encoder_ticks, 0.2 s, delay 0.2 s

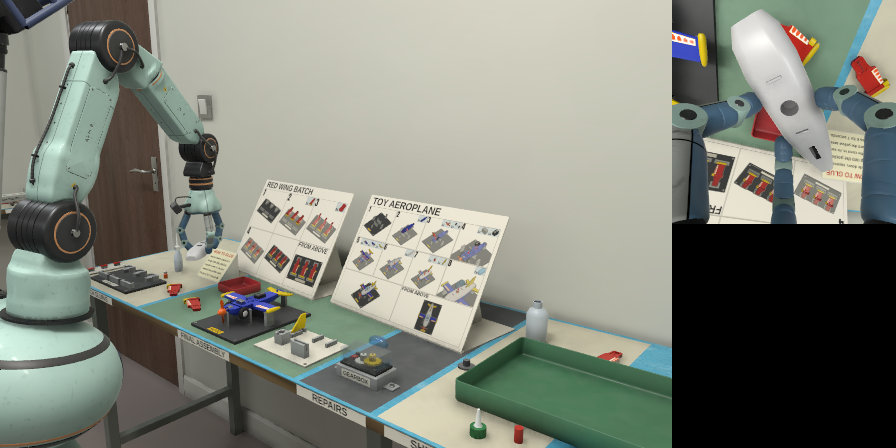R joints -14 9 118 -3 44 -54, 373 96 151, 0 0 -100, 33 94 0, 49, tips 0 -29 146, 32 18 146, -27 15 146. Torso joints 239. Base. Camera -477 -1157 518, 72 67 -21, 68 -73 -2
1889,2149,3393,2012,2547,1428,49,0,-29,146,32,18,146,-27,15,146,239,0,0,2048

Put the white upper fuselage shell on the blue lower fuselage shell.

2000,2149,3423,2035,2518,1440,34,1,-29,145,18,14,142,-18,15,143,239,0,0,2048
